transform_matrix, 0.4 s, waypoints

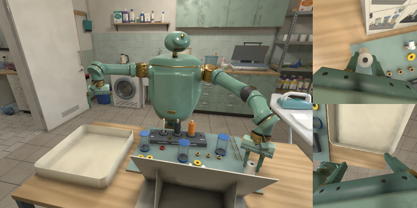R 425 -385 1092, 1 0 -100, 41 -91 1, 110. L 622 396 970, 17 -7 -98, -42 -91 0, 36. Base. Camera 1211 115 1479, -90 -19 -40, -21 98 0
right matrix: 0.911 0.412 0.011 0.425 0.412 -0.911 -0.004 -0.385 0.008 0.009 -1.000 1.092; gripper: 0.110
left matrix: 0.892 -0.419 0.166 0.622 -0.413 -0.908 -0.074 0.396 0.182 -0.003 -0.983 0.970; gripper: 0.036
base: 0.000 0.000 0.000

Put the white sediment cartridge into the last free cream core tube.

right matrix: 0.911 0.412 0.012 0.424 0.412 -0.911 -0.004 -0.385 0.009 0.009 -1.000 1.092
left matrix: 0.893 -0.419 0.163 0.547 -0.412 -0.908 -0.074 0.264 0.179 -0.001 -0.984 1.027; gripper: 0.032
